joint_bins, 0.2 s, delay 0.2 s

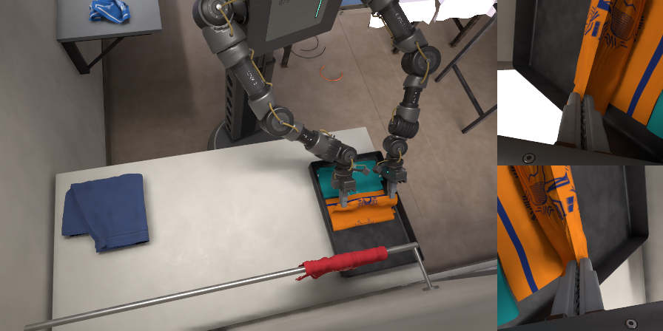R joints 49 -9 -85 41 -4 -62 9, 663 12 884, 69 -19 -69, 67 -19 72, 2. L joints 64 23 -113 58 -4 -19 13, 719 211 884, 69 -20 -69, -67 19 -72, 2. Torso joints 923. Base. Camera 790 -565 2089, -33 24 -91, 45 89 7

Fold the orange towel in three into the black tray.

125 125 127 123 129 131 128 1 125 127 128 126 129 128 127 0 128 128 128 128
